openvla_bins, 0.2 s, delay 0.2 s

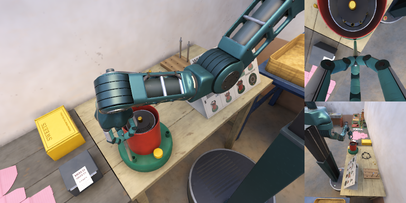R -90 104 537, 9 69 72, 57 56 -60, 1, tips 0 -9 151, 9 5 152, -6 4 152. Base. Camera 707, -9 -69 -72

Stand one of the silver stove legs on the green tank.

129 133 134 128 128 128 39 128 128 128 128 128 128 128 128 128 128 128 128
